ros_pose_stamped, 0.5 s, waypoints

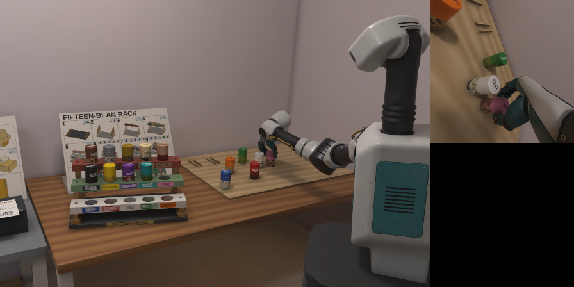R 426 -809 66, -24 -41 -88, 87 -50 0, 32, tips 16 21 124, 24 68 126, 6 68 126, -10 40 62, -21 40 56. Base. Camera 119 916 612, 30 -91 -28, -95 -32 4
pose: {position: {x: 0.4263, y: -0.8095, z: 0.0657}, orientation: {x: 0.840, y: 0.484, z: -0.212, w: 0.121}}
gripper: {position: 0.0319}
thumb: {thumb_x: 0.0155, thumb_y: 0.0211, thumb_z: 0.1243}
index: {index_x: 0.0239, index_y: 0.0676, index_z: 0.1255}
middle: {middle_x: 0.0063, middle_y: 0.0683, middle_z: 0.1256}
ring: {ring_x: -0.0100, ring_y: 0.0403, ring_z: 0.0620}
little: {little_x: -0.0209, little_y: 0.0395, little_z: 0.0556}
base: {forward: 0.0000, left: 0.0000, turn_left: 0.000}

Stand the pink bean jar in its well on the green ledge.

pose: {position: {x: 0.4321, y: -0.7965, z: 0.1457}, orientation: {x: 0.840, y: 0.485, z: -0.212, w: 0.121}}
gripper: {position: 0.0172}
thumb: {thumb_x: 0.0165, thumb_y: 0.0394, thumb_z: 0.1204}
index: {index_x: 0.0229, index_y: 0.0591, index_z: 0.1235}
middle: {middle_x: 0.0056, middle_y: 0.0593, middle_z: 0.1226}
ring: {ring_x: -0.0099, ring_y: 0.0407, ring_z: 0.0577}
little: {little_x: -0.0212, little_y: 0.0406, little_z: 0.0518}
base: {forward: -0.0001, left: 0.0002, turn_left: 0.001}
